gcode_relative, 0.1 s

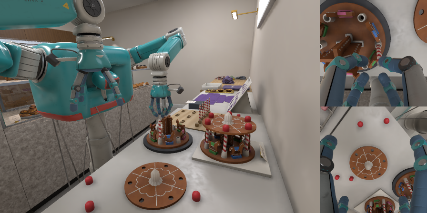R 334 -247 1136, 0 0 -100, 0 100 0, 126, tips 0 -73 123, 72 0 123, 0 72 123, -72 0 123. L 371 38 1013, -2 1 -100, 71 -71 -2, 25, tips 0 19 123, 20 0 123, 0 -19 123, -20 0 123. Base. Camera 671 -536 1224, -45 85 -27, 89 45 -5

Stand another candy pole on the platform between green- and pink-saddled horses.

T2 G91 G1 X5.9 Y23.1 Z2.5 A0.0 B-0.1 C-0.5 S25.7
